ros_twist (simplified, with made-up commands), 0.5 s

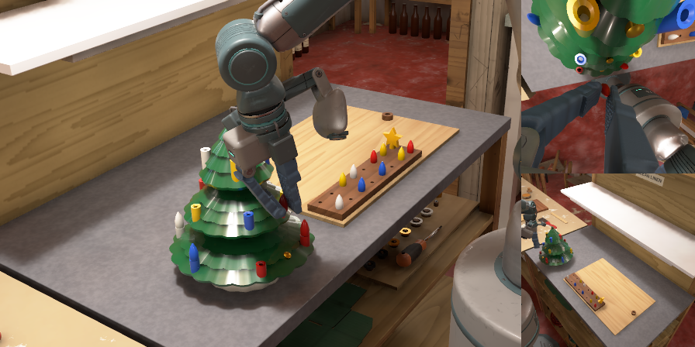R 289 300 165, -1 -24 -97, -18 -96 24, 12. Camera -447 890 690, 72 -53 -45, -61 -79 -6

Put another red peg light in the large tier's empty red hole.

twist: {linear: {x: 0.019, y: 0.073, z: -0.091}, angular: {x: -0.06, y: 0.04, z: 0.31}}
gripper: {position: 0.009}
